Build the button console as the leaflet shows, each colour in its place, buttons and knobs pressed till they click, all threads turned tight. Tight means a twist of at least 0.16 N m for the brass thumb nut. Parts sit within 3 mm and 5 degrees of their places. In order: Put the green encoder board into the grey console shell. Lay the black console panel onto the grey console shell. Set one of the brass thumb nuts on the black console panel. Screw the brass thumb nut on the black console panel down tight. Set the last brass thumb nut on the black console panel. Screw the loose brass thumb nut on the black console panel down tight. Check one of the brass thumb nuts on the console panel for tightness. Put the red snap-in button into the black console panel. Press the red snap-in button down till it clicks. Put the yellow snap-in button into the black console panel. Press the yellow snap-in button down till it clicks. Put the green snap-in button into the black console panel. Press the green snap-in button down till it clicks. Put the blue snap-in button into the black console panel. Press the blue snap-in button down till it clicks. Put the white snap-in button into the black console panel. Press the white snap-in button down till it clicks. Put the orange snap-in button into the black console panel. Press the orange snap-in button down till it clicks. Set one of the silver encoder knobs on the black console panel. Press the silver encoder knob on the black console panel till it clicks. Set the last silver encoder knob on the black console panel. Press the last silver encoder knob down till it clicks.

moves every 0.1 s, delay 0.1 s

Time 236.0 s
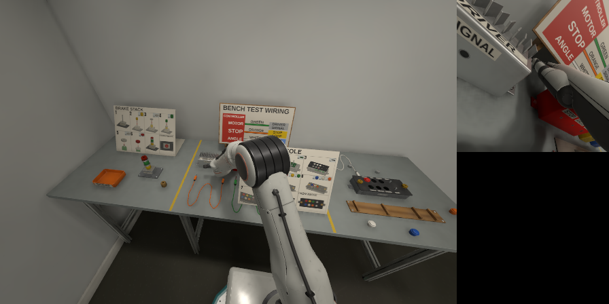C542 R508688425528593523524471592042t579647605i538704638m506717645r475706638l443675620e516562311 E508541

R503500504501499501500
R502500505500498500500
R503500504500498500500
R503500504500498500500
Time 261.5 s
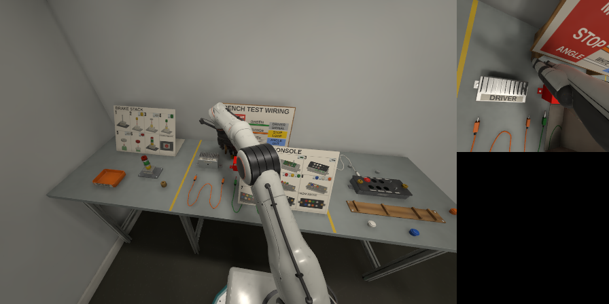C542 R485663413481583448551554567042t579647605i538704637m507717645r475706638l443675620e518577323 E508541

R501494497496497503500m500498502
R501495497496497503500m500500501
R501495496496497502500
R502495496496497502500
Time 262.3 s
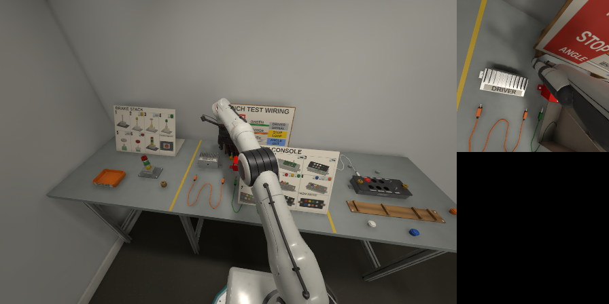C542 R485659410481576438542564565042t579647605i538704637m506718645r475706638l443675620e519584327 E508541

R502496494497495502500m501500500
R503497495497495502500m500501499
R502497495497495501500
R502497494497495501500
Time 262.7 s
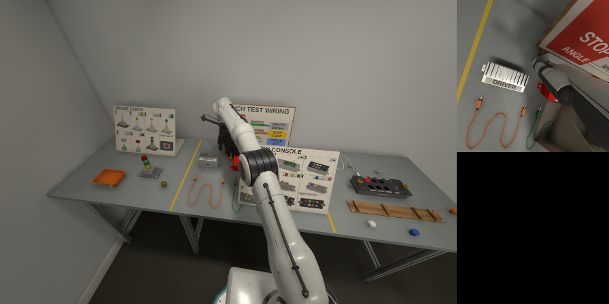C542 R486658409484573434535567565042t579647605i538704637m506718644r475706638l443675620e519585328 E508541

R502498494498495501500
R503498494498494501500m501499501
R502498494497494501500m501498502
R502498493497495501500
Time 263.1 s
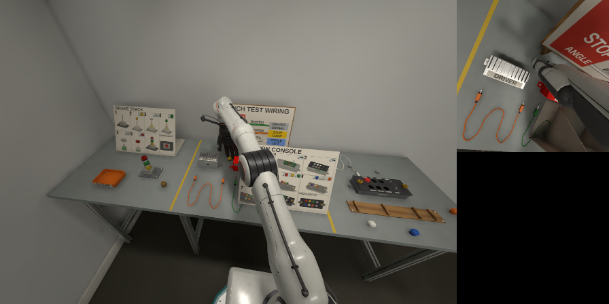C542 R487657407489571430530569566043t579647605i538704637m506719644r475706638l443675620e519586328 E508541

R502499493498495501500
hold
hold
hold
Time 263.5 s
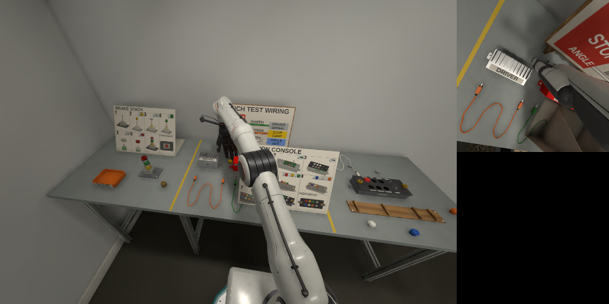C542 R488656405493570428525571566042t579647605i538704637m505718644r475706638l443675620e519586328 E508541

Rm502498502
hold
hold
Rm502499502
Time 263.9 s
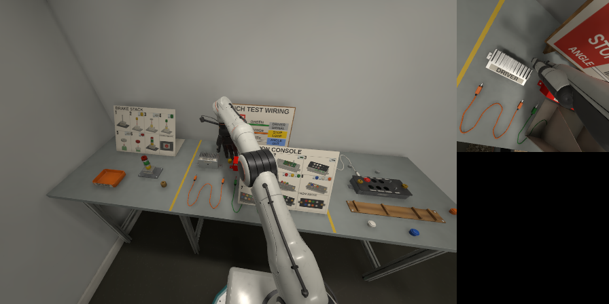C542 R488656405493570429525570566042t579647605i538704637m506718644r475706638l443675620e519586328 E508541

hold
R501498497
R501492497499499500500
R500486496501498499500
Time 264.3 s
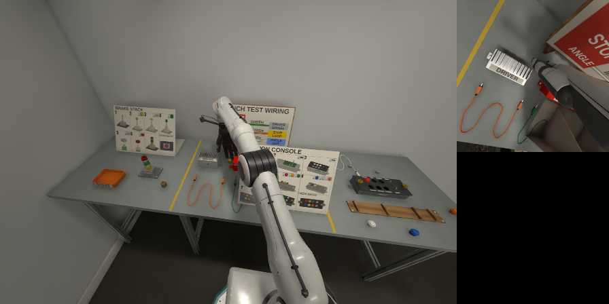C542 R488656405493570428525571566042t579647605i538704637m507717645r475706638l443675620e519586328 E508541

R498480494506495497500m499500499
R497478491509493494500m499501499
R496481490512491492500
R496488491513489491500
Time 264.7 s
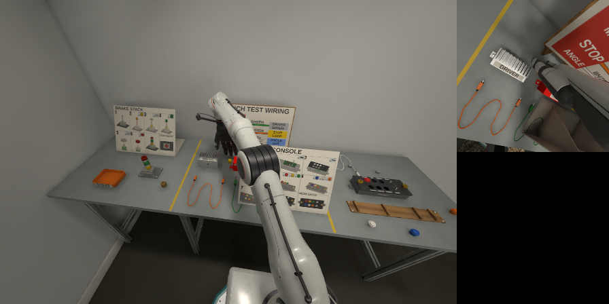C542 R487649403501575433524564573042t579647605i538704637m507717645r475706638l443675620e517576323 E508541

R497492492513489491500
R499495493513490492500
R500497495511492494500
R500498496508494495500
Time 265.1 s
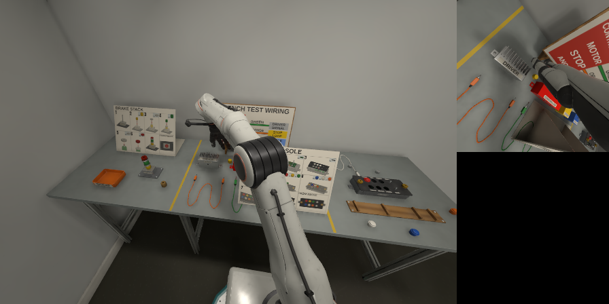C542 R487646401521584451518546587042t579647605i538704637m507718645r475706638l443675620e515561310 E508541

hold
hold
hold
hold
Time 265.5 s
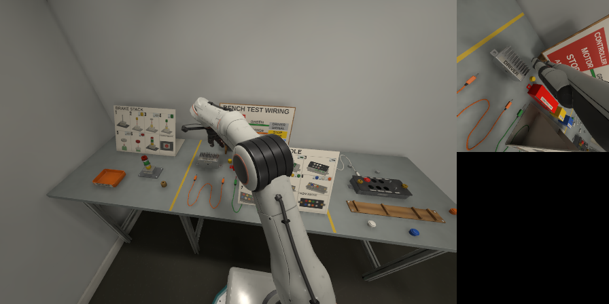C542 R487646401527587458515539591042t579647605i538704637m507718645r475706638l443675620e515558306 E508541

Rt501499501i499499502
Rt520482511i495491511m499478518r500493507l500499501
Rt531444536i489471527m498410533r502453529l502479517
Rt511404558i487458532m501359493r507383518l512426526
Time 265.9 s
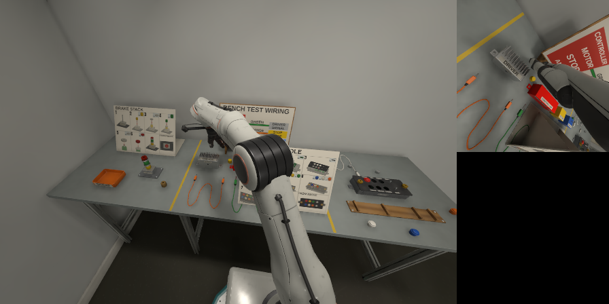C542 R487646401527587458515539591042t591637612i535698644m506703658r475700644l443674622e515558306 E508541

Rt455378560i490459525m503378440r510365459l523390489
Rt414391535m501440432r508410431l522410447
Rt436439511i497487505m501488468r504471446l522462446
Rt471476498m501498491l508495473
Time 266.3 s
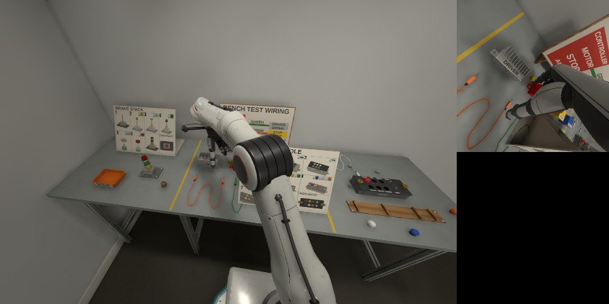C542 R487646401527587458516539591085t543501679i522652675m508562611r485557608l469557602e515558306 E508541

Rt488490497m501500496r500500491l501499492
Rt491501499i500495501r500501493l500501494
R501498500501500500500t493509500i499490502
R501498501502499499500t498513501i500486502m500500499
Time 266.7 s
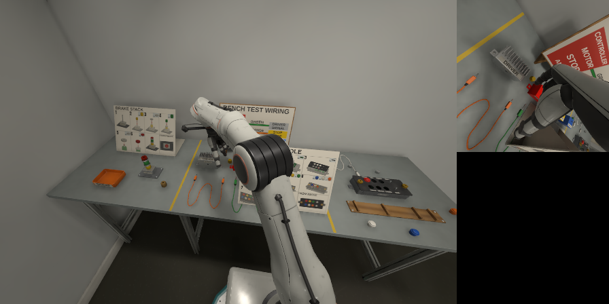C542 R487646401527587458516539591093t523490677i522646677m509562606r486557595l470555585e515558306 E508541

R502499501503499499500t499511500i499485501
R502500502503498499500t500510499i500487500
R502501504503497498500t500510500i500489500
R502501506504497497500t500511500i500489500
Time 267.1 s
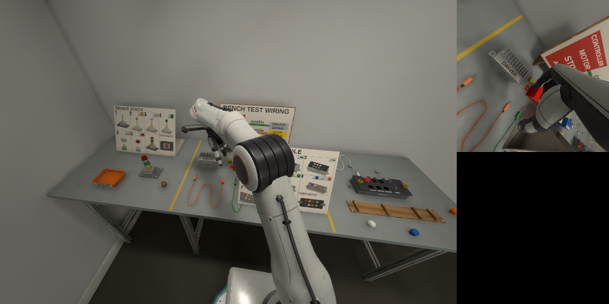C542 R488646403529588462514535593068t522506677i521627678m509562606r486557594l469556584e515557305 E508541

R503502508505496497500t500512500i500488500
R503502508506496497500t500510500i500489500
R503502508507496496500t500509500i500488500
R503502509507495495500t500509500i500488500
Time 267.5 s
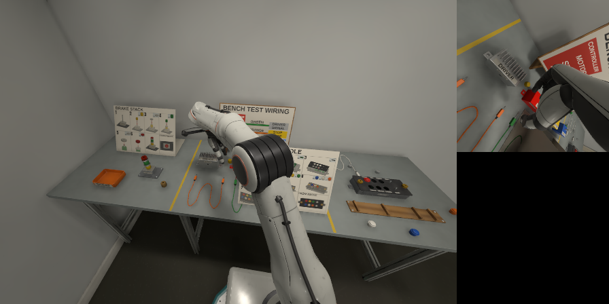C542 R489648407536589471510527596047t522519677i521613678m509562605r486557594l469556584e514557304 E508541

R503502510507494495500t500509500i500488500
R504504510507494496500t500510500i500494500
R504504511507495496500t500504500i500499500
R504505510507495496500t500502499i500494499m500500499r500500499l501500499
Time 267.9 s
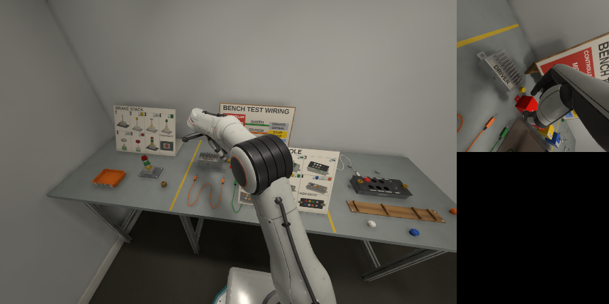C542 R491650413544588483503517598030t521530677i521601678m509562605r486557594l469556584e514556303 E508541

R504505510507494495500t500501500i500498500m499500500r500501500l501500500
R504505510507494495500t500501500i500499500
R503506510507495496500t500504500i500497500m500500499r500500499l500500499
R503507508507496497500t500503500i500499500m500500501r499500500l500499500
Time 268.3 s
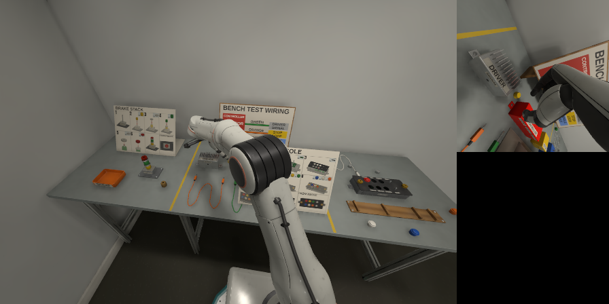C542 R492652419551586496496507600027t521532677i522599678m508562605r486557594l470556584e513556303 E508541

R504507507506496497500i500497500m501500500
R504507507505496497500t500501500i500501500m500500501r500500501l500500501
R503508506505496497500
R502508504504497498500i499501500
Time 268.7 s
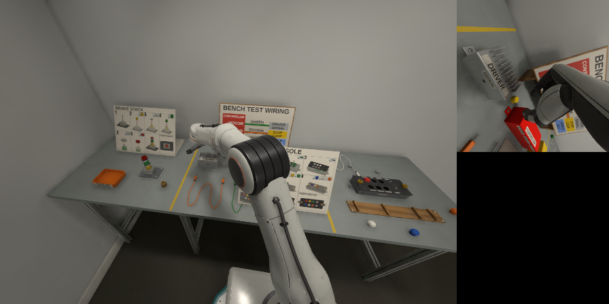C542 R494656423555584506490499600024t522534677i522597678m509561605r486557594l469555585e512557303 E508541

R501507502503498498500
R502506501
R501505500
R501502500
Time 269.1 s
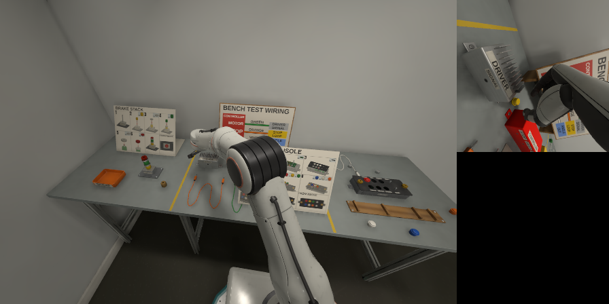C542 R494659425557582510488496599024t522535677i521598678m509561605r486557594l469556585e512558304 E508541

hold
R501499499
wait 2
R505507502
R508515504501499500500
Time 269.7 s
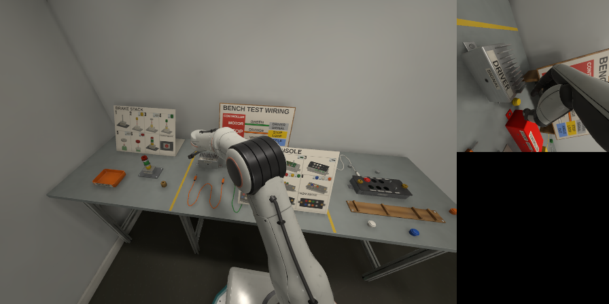C542 R494660425556582510488496599024t522535677i521598678m509561605r486557594l469556585e512559305 E508541

R508520504
R505519502
R503518500500500500500
R502516499
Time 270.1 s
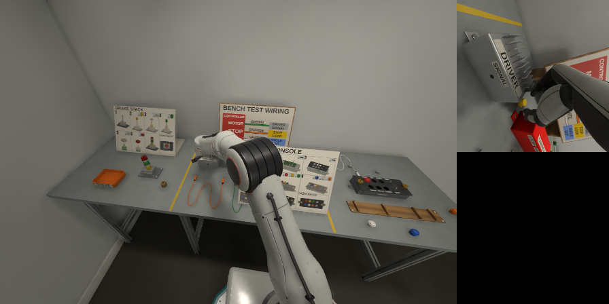C542 R497669427556582511487496599024t522535677i521598678m509561605r486557594l469556585e511561308 E508541

R501511499
R501507499
hold
hold
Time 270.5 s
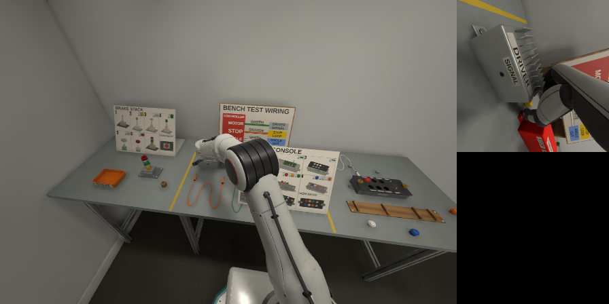C542 R497674427557582511487496599024t522535676i521598678m509561605r486557594l469556585e510564310 E508541

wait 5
Rt500504500i500494500
hold
Rt500504500i500494500
Rt499504500i500494500
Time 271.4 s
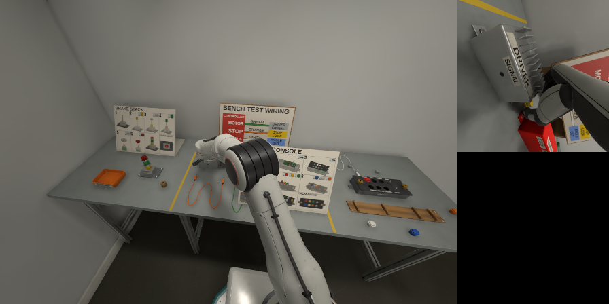C542 R497674427557582511487496599018t522538676i522593678m509561605r486557594l469556585e510564310 E508541

Ri500494500
Rt500504500i501494500
Rt500504500i500494500
Rt500504500i500494500
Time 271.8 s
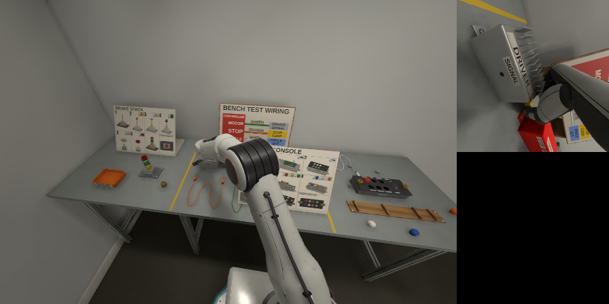C542 R497674427557582511487496599010t521543676i522587679m509561605r486557594l469556585e510564310 E508541

Rt500501500i500497499
Rt501505499i501494498m500500499r500500498l501500499
Rt501510497i502490496m500500495r500500496l501501496
Rt501513496i502488496r500500496
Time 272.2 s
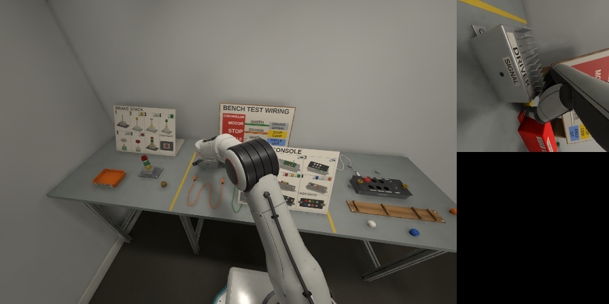C542 R497674427557582511487496599009t521543677i522584678m509562605r486557593l470556584e510564310 E508541

Rm500500495r500500496l501501496
Rt501514497m500500495r500500496l501501497
Ri502488497r500500496l501501497
Rm500500496r500501496l500501497
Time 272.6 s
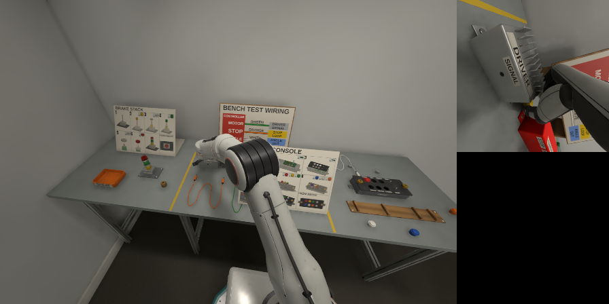C542 R497674427557582511487496599008t521544676i523583678m509562598r486557588l470557579e510564310 E508541

Ri502487496m500500496r500501496l500501497
hold
Rm500500496r499501496l500501497
hold
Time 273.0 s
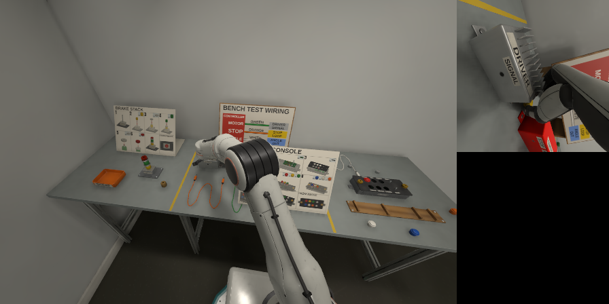C542 R497674427557582511487496599008t521544677i523583678m509562594r486558583l470558575e510564310 E508541

Rt502513496m500501497r500501497l500501497
R500496499m500501497r500502498
R500491499
R500483499
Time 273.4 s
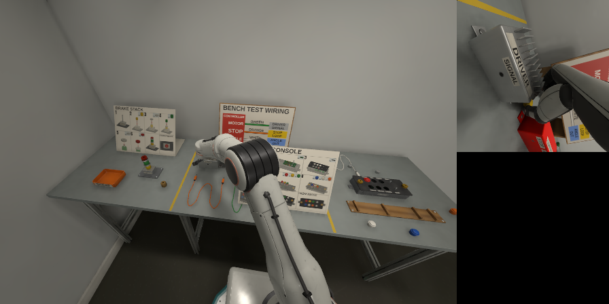C542 R497673427557582511487496599008t521544676i523583678m509563589r486560580l469560572e510564310 E508541

R499476499
R498469499
R498463499
R496462493501498501500
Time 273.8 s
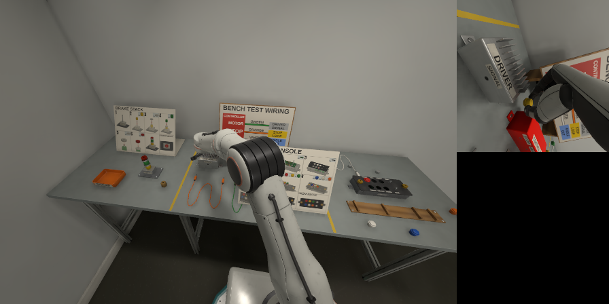C542 R496662427556582511487496599008t521544676i523583678m509563589r486560580l469560572e512560307 E508541

R493465481504494503500
R491468470506490505500
R492467462507487507500
R495467459507486510500
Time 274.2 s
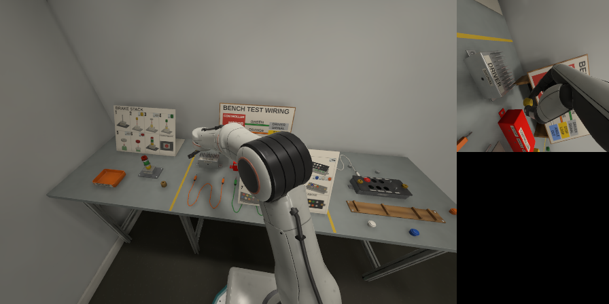C542 R492647419550583523476488596008t521544676i523583678m509563589r486560580l469560572e517549295 E508541

R499469459507487511500
R504471461505488512500
R507470460504489514500
R512469460502490515500
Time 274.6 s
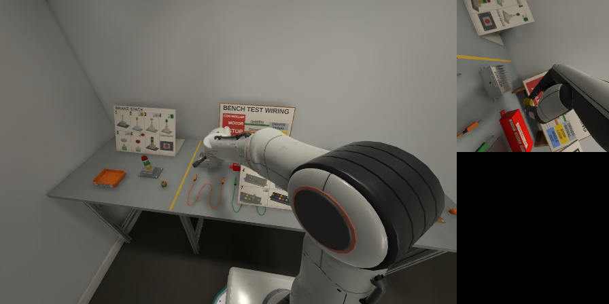C542 R491633402529587540461472588008t521544676i523583678m509563589r486560580l469560572e531536271 E508541

R517470460501490515500
R522471460501492515500
R527473461500493514500
R531479465499495513500
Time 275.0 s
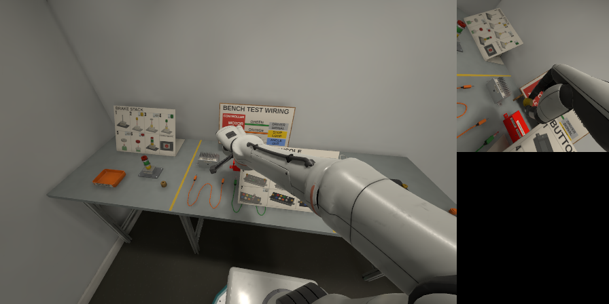C542 R497619385503589546456460581008t521544676i523583678m509563589r486560580l469560572e544533244 E508541

R533487471497498510500
R536493474494500508500
R536500479490501505500
R534509485487502503500
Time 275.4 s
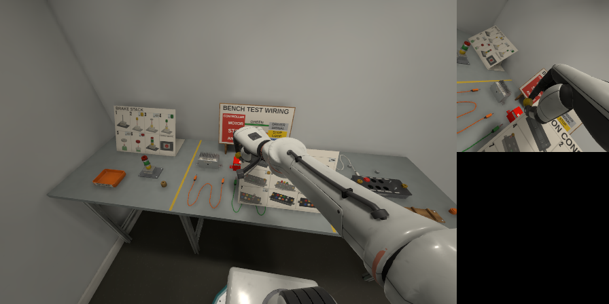C542 R510612373488590542460457581008t521544676i523583678m509563589r486560580l469560572e544538224 E508541

R524516493488503501500
R513517498492502500500
R505510500495501499500
R502503500
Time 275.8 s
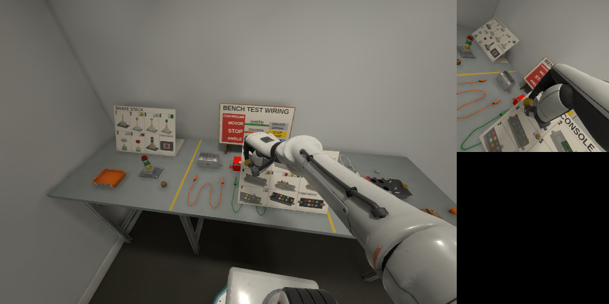C542 R518619369487595529463468587008t521544676i523583678m509563589r486560580l469560572e540537224 E508541

hold
hold
hold
hold
R500500501
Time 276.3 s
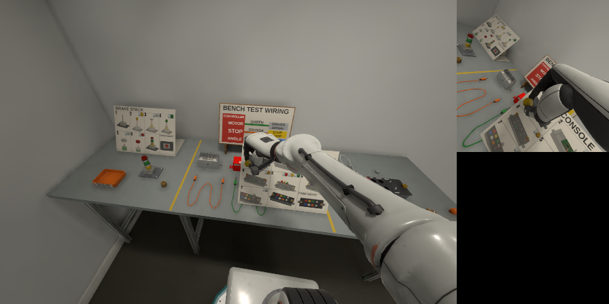C542 R518619369488595528463469588008t521544676i523583678m509563589r486560580l469560572e540537225 E508541

R500501501
hold
hold
hold
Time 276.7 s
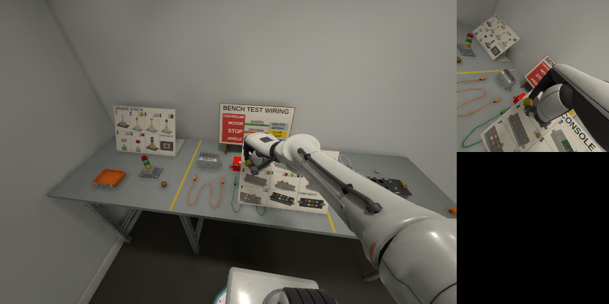C542 R518619369488595528463469588008t521544676i523583678m509563589r486560580l469560572e541537225 E508541

B500497500
B500492500
B499484500
B499477500
B499470500
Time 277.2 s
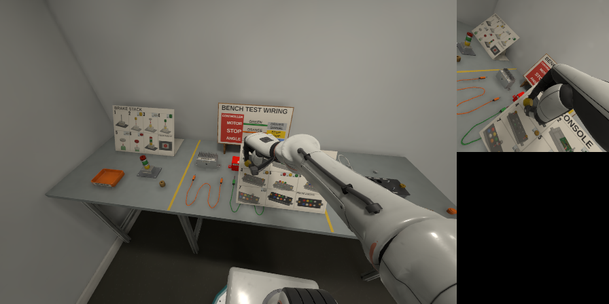C542 R518619369488595528463470588008t521544676i523583678m509563589r486560580l469560572e541537225 E508541

B499464500
B498458501
B498452501
Rt503513497i501488497m500501500r499501499 B498447500
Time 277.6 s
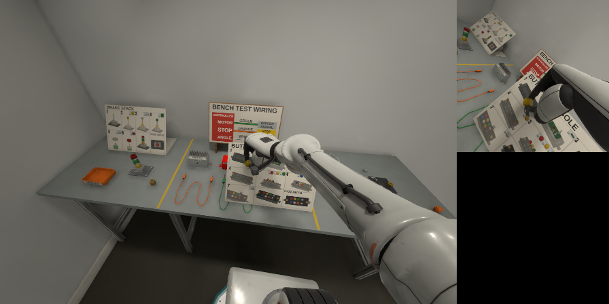C542 R519619369488595528463470588008t521544676i523583678m509563589r486560580l469560572e541537225 E508541

B498441500
B498437501
B498435501
B497433500
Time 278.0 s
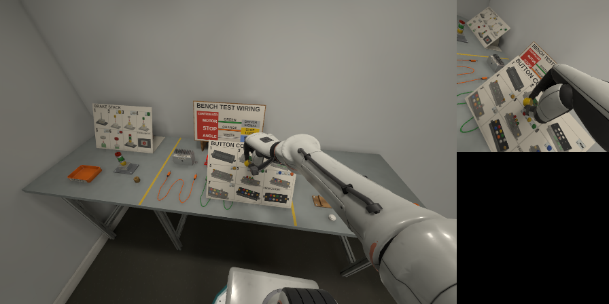C542 R518619369488595528463469588008t523545676i522584679m509564589r485561579l469560572e541537225 E508541

B497431500
B498431501
B498429501
B497429500
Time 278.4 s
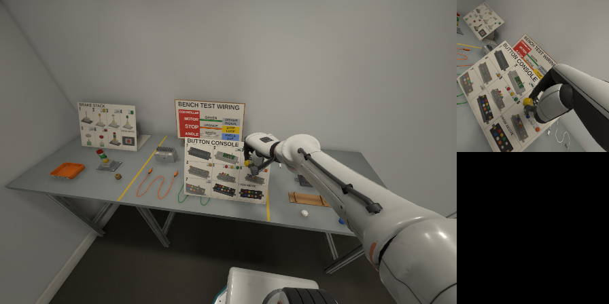C542 R518619369488595528463469588008t523545676i522584679m509564589r485561579l469560572e541537225 E508541

B497431500
Rt500512496i502487495r500501500 B498432501
B498437501
B498440500
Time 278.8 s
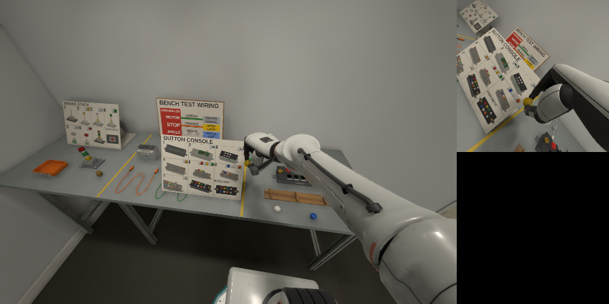C542 R518619369488595528463469588008t523544676i522584679m509564589r485561579l469560572e540537225 E508541

B498443500
B498449500
B498455501
B498461501
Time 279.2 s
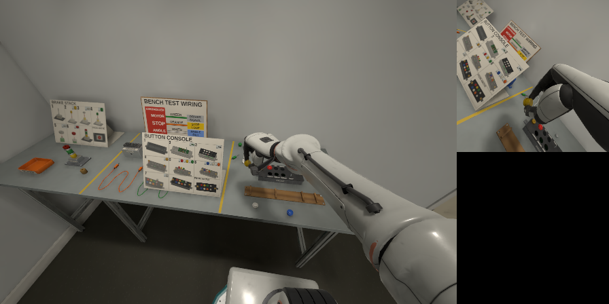C542 R518619369488595528463469588009t522544676i522583678m509564589r486561579l469560572e540537225 E508541

B499466500
B499473500
B499481500
B499488500
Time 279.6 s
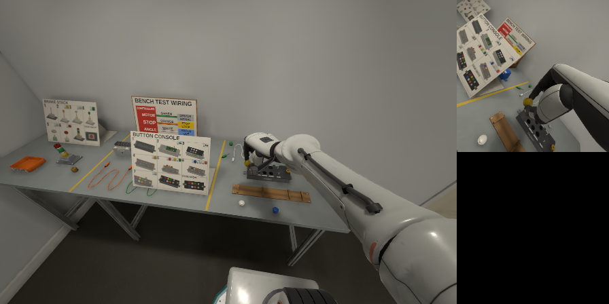C542 R518619369488595528463469588009t522544676i522583678m509564589r486561579l469560572e540537225 E508541

B500494500
hold
hold
hold
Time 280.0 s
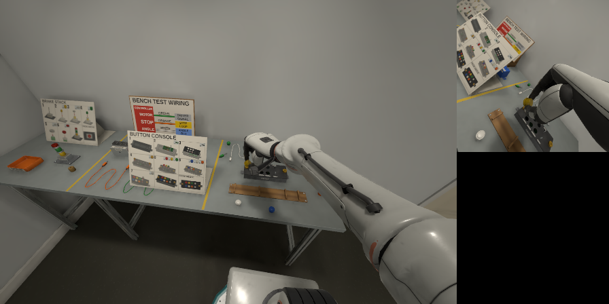C542 R518619369488595528463469588009t522544676i522583678m509564589r486561579l469560572e540537225 E508541

hold
R513504505500504503500
R526509510499508506500
R538515515498511509500
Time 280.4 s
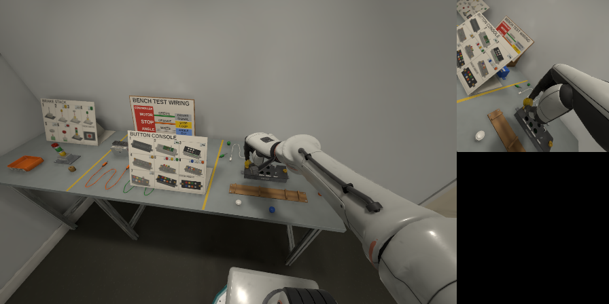C542 R520620370487595529465469588009t522544676i522583678m509564589r486561579l469560572e540537226 E508541

R545517518499513511500
R547518519499514511500
R548519519499515511500
R546520518498514510500
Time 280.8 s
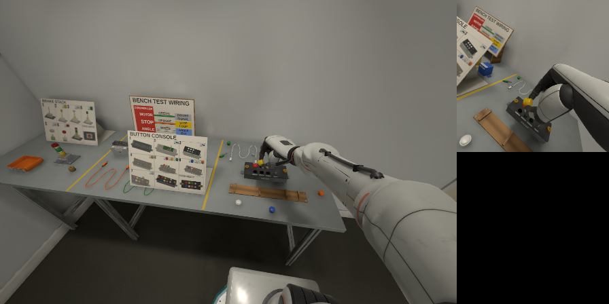C542 R538627378477593529487468594009t522544676i522583678m509564589r486561579l469560572e538534239 E508541

R547520518498514510500
R546520518499515510500
R545520518499515510500
R544520518499514510500
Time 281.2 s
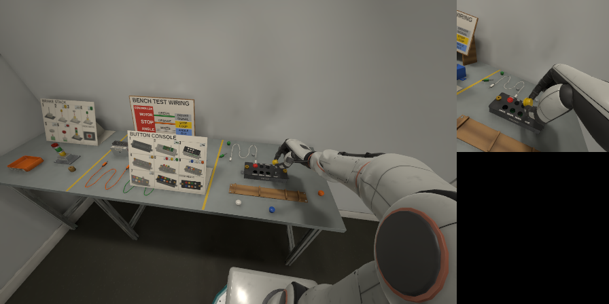C542 R557636386468589532513471595009t522544676i522583678m509564589r486561579l469560572e543533255 E508541

R544521518499514510500
R545522517499515510500
R545523517499515510500
R544523517499515510500t500513497
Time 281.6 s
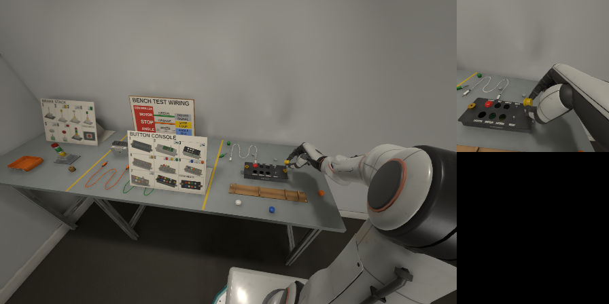C542 R576645395461584537536477590009t522544676i522583678m509564589r486561579l469560572e553536270 E508541

R543524517499514510500
R542526517499514510500
R539527516499513509500
R535528514499512507500
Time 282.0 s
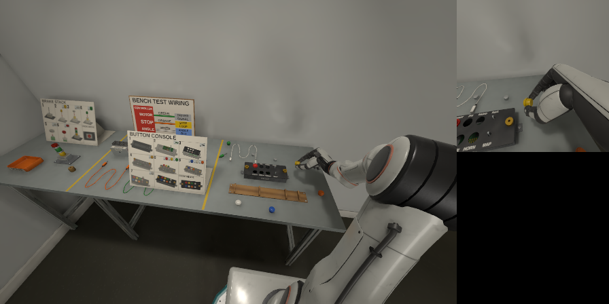C542 R595656403455578543557488582009t521544676i522583678m509564589r486561579l469560572e565543284 E508541

R528527511499510506500
R518524507499508504500
R510519504500505502500
R503515502
